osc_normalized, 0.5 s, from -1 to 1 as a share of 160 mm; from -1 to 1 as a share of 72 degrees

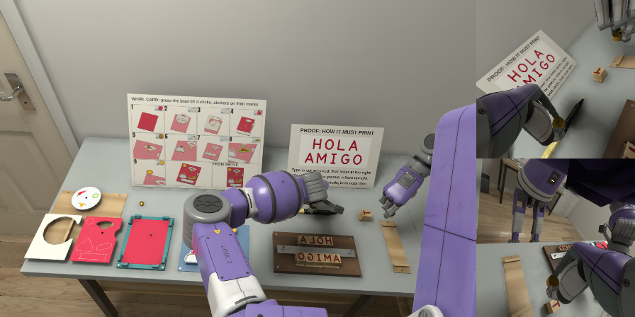R 523 -186 112, 0 0 -100, -66 75 -1, 11, tips 15 29 124, 16 63 126, 7 45 63, -10 43 56. L 571 15 53, 0 0 -100, -90 43 0, 10, tips 15 -29 124, 16 -63 125, 7 -43 64, -10 -42 57. Base. Camera -17 260 894, 67 -1 -74, 4 -100 5

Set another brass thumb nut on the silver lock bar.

[-0.434, 0.501, -0.186, -0.004, -0.003, 0.513, 1.00, 0.000, 0.000, 0.000, 0.000, 0.000, 0.000, 0.000, 0.000, 0.000, 0.000, 0.000, 0.000, -0.636, 0.440, 0.091, -0.002, 0.000, 0.598, 1.00, 0.000, 0.000, 0.000, 0.000, 0.000, 0.000, 0.000, -0.013, -0.004, 0.000, -0.005, -0.006, 0.000, 0.000, 0.000]
